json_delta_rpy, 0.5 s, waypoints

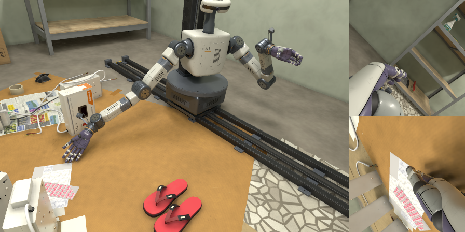R 292 -936 111, 79 -59 20, -13 -47 -88, 28, tips 56 104 74, 27 141 100, 2 151 105, -16 142 100, -40 123 85. L 539 198 589, 81 -58 -7, -58 -81 -4, 96, tips 15 12 123, 21 -106 124, 4 -106 125, -13 -107 122, -28 -104 102. Base. Camera 1344 -901 962, -74 40 -55, 44 90 7

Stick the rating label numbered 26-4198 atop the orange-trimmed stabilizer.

{"right": {"position": {"x": 7.4, "y": 2.7, "z": -4.5}, "rotation": {"roll": 0.3, "pitch": 0.0, "yaw": 0.0}, "grip": 0.31, "index": {"index_x": 0.4, "index_y": 2.6, "index_z": -3.7}, "middle": {"middle_x": -0.7, "middle_y": 5.4, "middle_z": -7.9}, "ring": {"ring_x": -2.0, "ring_y": 5.5, "ring_z": -10.2}, "little": {"little_x": -0.1, "little_y": 0.0, "little_z": 0.0}}, "left": {"position": {"x": 0.2, "y": -0.6, "z": 0.1}, "rotation": {"roll": 0.1, "pitch": 0.0, "yaw": 0.0}}}
